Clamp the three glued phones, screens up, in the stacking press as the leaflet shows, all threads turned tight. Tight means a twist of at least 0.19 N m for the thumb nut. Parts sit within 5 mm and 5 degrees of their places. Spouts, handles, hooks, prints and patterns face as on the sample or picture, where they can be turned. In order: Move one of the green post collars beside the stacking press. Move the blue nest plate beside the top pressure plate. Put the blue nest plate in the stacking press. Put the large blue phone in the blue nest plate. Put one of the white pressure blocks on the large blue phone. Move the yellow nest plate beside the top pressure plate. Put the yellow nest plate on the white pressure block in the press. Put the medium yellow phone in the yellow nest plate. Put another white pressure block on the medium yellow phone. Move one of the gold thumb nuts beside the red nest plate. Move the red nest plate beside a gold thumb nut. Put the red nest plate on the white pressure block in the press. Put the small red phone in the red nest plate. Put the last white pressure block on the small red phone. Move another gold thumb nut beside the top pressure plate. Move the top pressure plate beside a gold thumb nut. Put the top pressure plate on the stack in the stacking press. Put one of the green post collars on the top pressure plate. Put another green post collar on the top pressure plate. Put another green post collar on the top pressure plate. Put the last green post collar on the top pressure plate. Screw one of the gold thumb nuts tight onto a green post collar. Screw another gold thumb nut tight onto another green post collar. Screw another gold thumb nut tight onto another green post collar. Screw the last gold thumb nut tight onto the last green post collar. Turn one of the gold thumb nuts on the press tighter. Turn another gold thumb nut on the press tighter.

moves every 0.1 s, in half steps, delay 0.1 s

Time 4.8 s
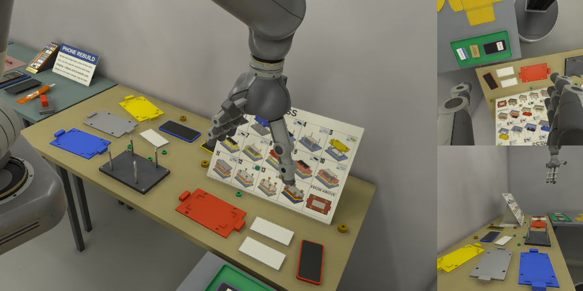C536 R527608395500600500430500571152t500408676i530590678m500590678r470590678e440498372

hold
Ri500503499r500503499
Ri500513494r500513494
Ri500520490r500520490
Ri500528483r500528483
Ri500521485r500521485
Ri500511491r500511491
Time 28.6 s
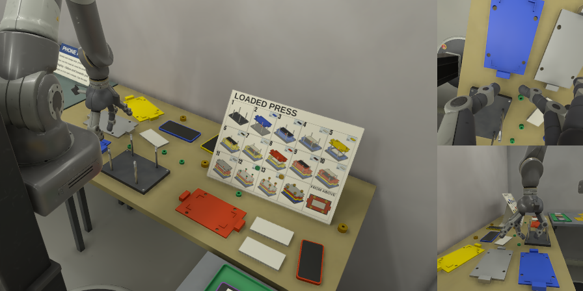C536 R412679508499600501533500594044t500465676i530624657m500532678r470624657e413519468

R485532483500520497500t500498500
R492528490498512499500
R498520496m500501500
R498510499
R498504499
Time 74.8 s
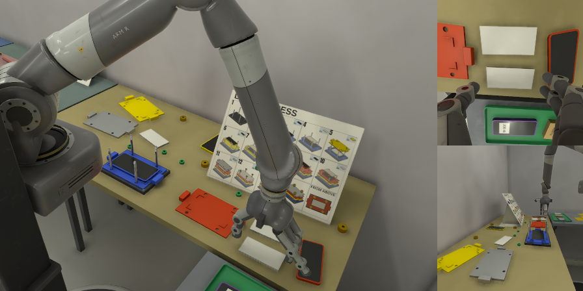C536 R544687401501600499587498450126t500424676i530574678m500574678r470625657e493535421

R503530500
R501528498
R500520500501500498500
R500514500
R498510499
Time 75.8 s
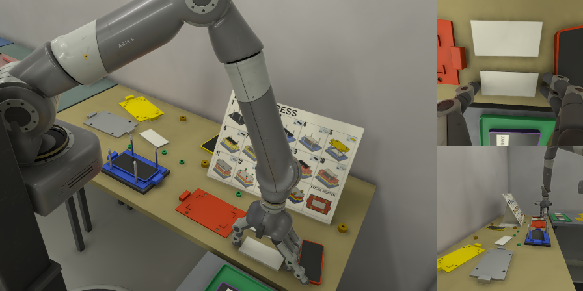C536 R544694400501600500587499450126t500424676i530573678m500573678r470625657e496540419

Ri500495500m500495500
Ri500495500m500494500
Ri500495500m500494500
Ri500494500m500494500
Rt500505500i500494500m500494500
Rt500506501i500494501m500494501
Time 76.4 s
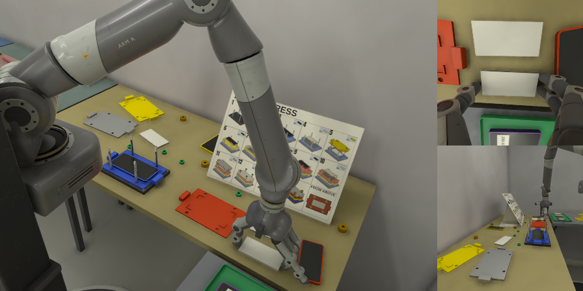C536 R544694400501600500587499450115t500427675i530565678m500565678r470625657e496540419

Rt500502501i500494501m500494501
Rt500505501i500497500m500497500
Rt500508501i500496500m500496500r500496504
Rr500493506
Rt500509501i500495500m500494500r500493506
Rr500496503
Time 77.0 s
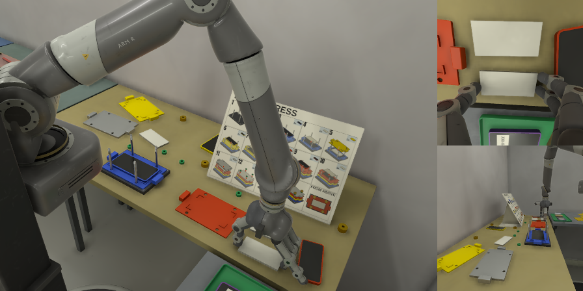C536 R544694400501600500587499450111t500428675i530563678m500563678r470619662e496540419

Rr500496503
hold
Rr500496503
R500502500
R500500500
R500496500
R500494500
R500492500
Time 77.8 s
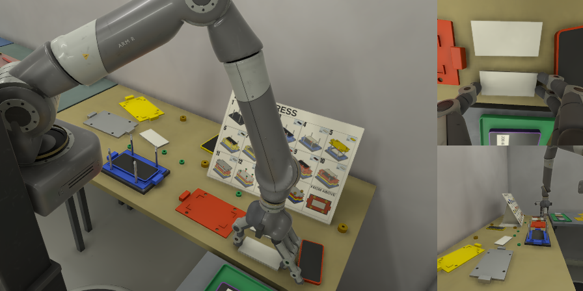C536 R544694400501600500587499450111t500429675i530563678m500563678r470613666e496539419

R500492500
R500494500
R498496499
hold
R500498500
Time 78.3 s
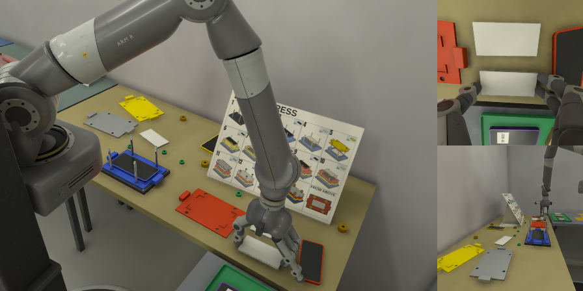C536 R544692400502600499587498450111t500429675i530563678m500563678r470613666e495538419

hold
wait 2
R497490500
R495478504
R481464516
R465456529
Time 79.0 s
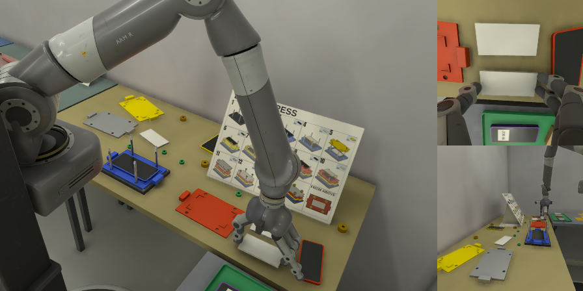C536 R543689401502600499587498450111t500429675i530563678m500563678r470613666e492534420

R448460544
R434468556
R426476561
R426478561
R427480559500500503500
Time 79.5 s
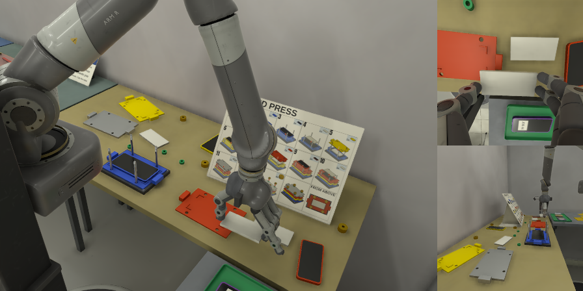C536 R527680415502600499587498450111t500429675i530563678m500563678r470613666e479522428

R426480561
R426480561
R426480561
R428480562
R428480562
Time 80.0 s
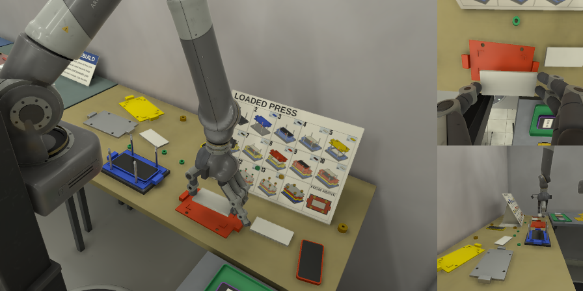C536 R507674431502600499587498450111t500429675i530563678m500563678r470613666e464514437

R428480562
R426482561
R428482562500502503500
R428480562
R428480562
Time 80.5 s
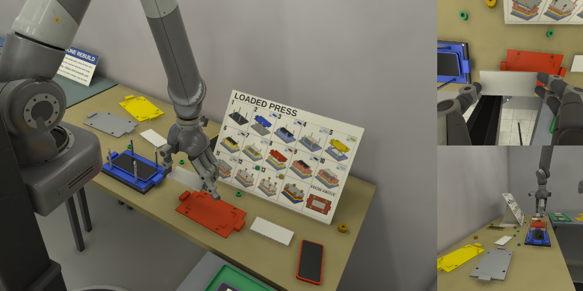C536 R487669449501600499586499449111t500429675i530563678m500563678r470613666e445508445

R428482562
R426482561
R423482558500502500500
R421484554
R420486552
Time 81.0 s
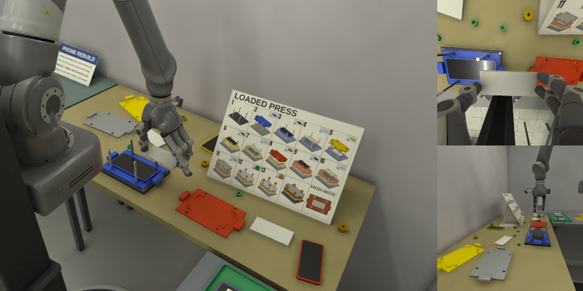C536 R466664465501600499586498448111t500429675i530563678m500563678r470613666e425505448

R422492546500502503500
R428504537
R439528531
R454552524
R471566514502502501500
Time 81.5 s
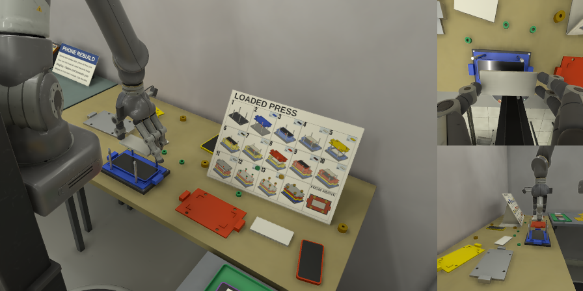C536 R447667476501600499585499447111t500429675i530563678m500563678r470613666e416508454

R487566505
R497550500
R500528500
R500512500
hold
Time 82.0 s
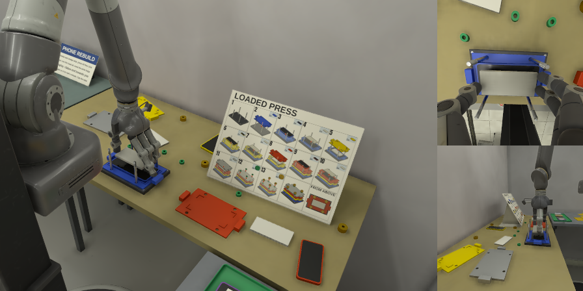C536 R444680477500600499585499447111t500429675i530563678m500563678r470613666e425515463

R503500500500500500500
hold
hold
hold
R498506499
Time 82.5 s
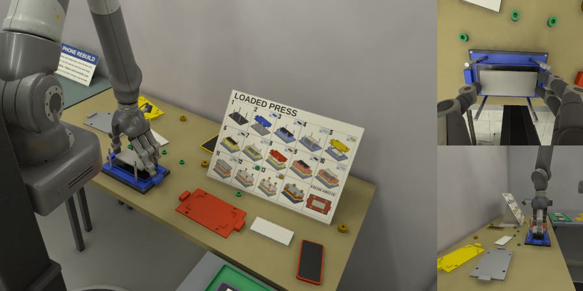C536 R444680477500600499585499447111t500429675i530563678m500563678r470613666e425515463

R497512500
R499522502
R502526501
R501522498
R500514500
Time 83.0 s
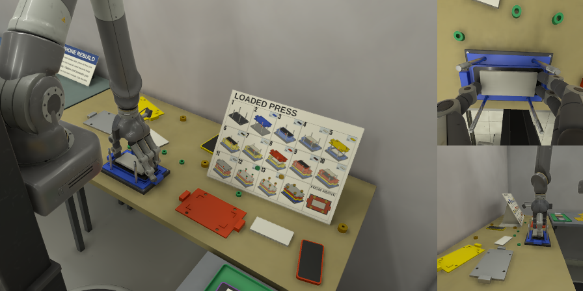C536 R444686478500600499585499447111t500429675i530563678m500563678r470613666e431519466

hold
R500502500501500498500
hold
hold
Rt500506501i500496501m500496501
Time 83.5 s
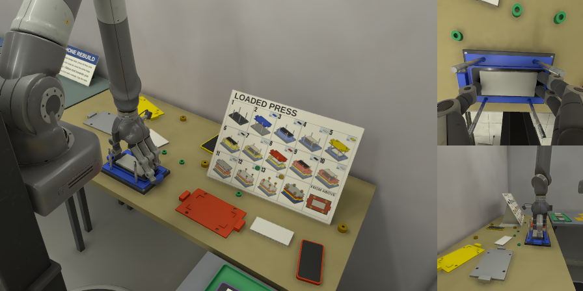C536 R444687478501600500585499447111t500429675i530563678m500563678r470613666e432520466

Rt500502500i500499500m500499500
Rt500499500i500501500m500501500
Rt500498500i500502500m500502500
Rt500496500i500503500m500503500
Rt500495500i500504500m500504500
Ri500507500m500507500r500505496
Rt500500501r500508494
Rr500509493
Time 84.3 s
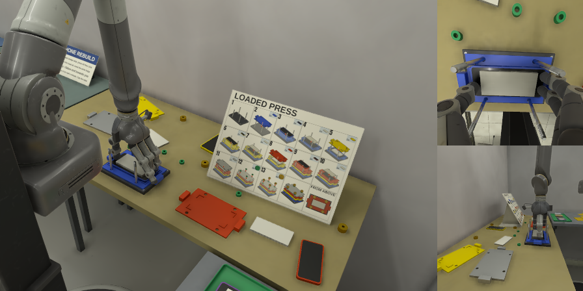C536 R444687478501600500585499447124t500423675i530571678m500571678r470617663e432520467

Rr500506495
Rt500502500r500503497
Rt500502500r500502498
R500500500t500502500
R499498502t500503500
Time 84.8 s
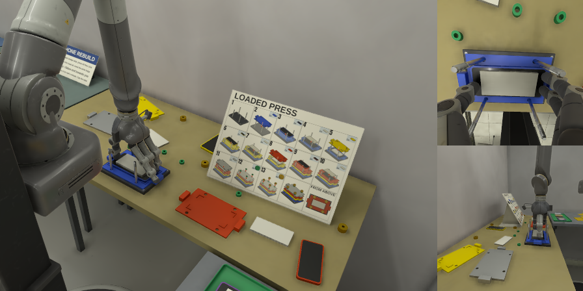C536 R444687478501600500585499447124t500425676i530572678m500572678r470624658e432520466

Rr500501499
R497496500t500501500
R497492500
R497488500t500499500
R497486500
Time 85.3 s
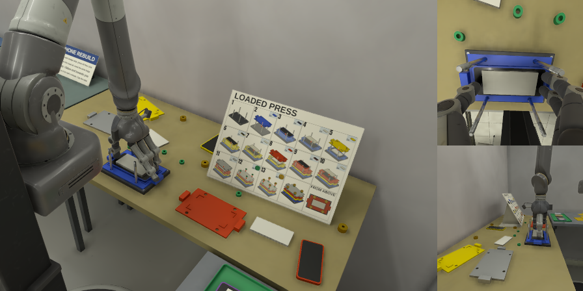C536 R443685478501600500585499447122t500426676i530572678m500572678r470625657e429519466

R500490500
R500496500
hold
hold
R500490500
R500480500
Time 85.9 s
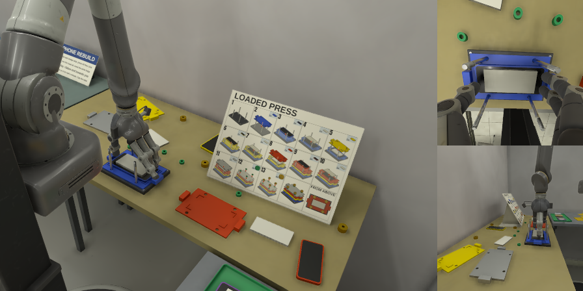C536 R443684478501600500585499447122t500426676i530572678m500572678r470625657e427517465

R500472500
R502468504500502500500
R506474509500504500500
R510484514500506500500
R506488519
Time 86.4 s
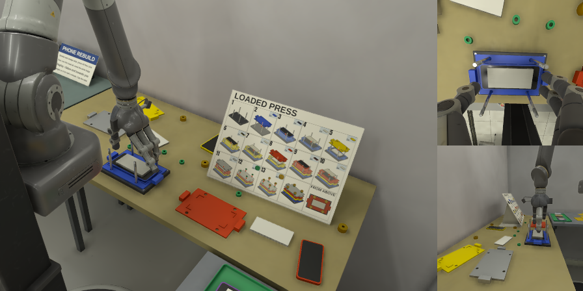C536 R444676479501600500584499445122t500426676i530572678m500572678r470625657e419513461

R500490524500498500500
R496500524500496500500
R492512521500496500500
R495518514500496500500
R499518509
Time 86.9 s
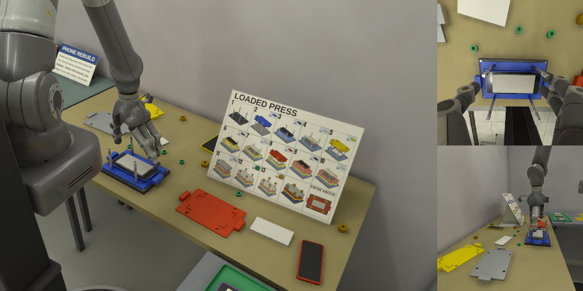C536 R443676484501600500584499445122t500426676i530575677m500572678r470625657e416514463

R498514506i500493502
Ri500492502
Ri500490502
Ri500488502
Ri500494501
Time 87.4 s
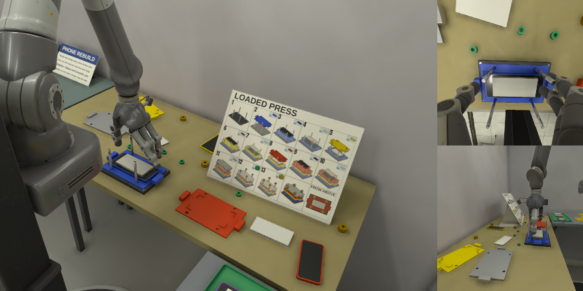C536 R444679485501600500584499446123t500426676i530578676m500572678r470625657e417516465

Rt500497501i500502501m500503501
Rt500491501i500517497m500509501
R499500502t500486501i500532490m500514501
Rt500487500i500538483m500514499
Rt500493500i500525486m500509499
Rt500495499i500512491
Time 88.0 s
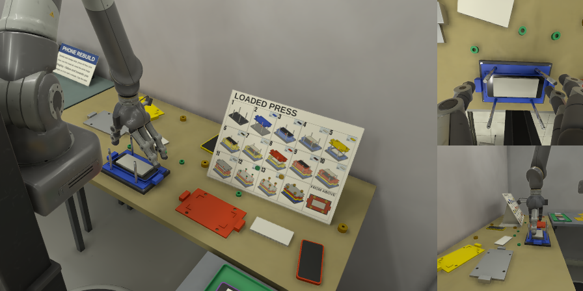C536 R443679486501600500585499447151t500412677i530610668m500587679r470625657e417516465

Ri500506495
Ri500505496
R500498500t500504500m500495500
R500490500t500513500m500487500
R500480500m500488500
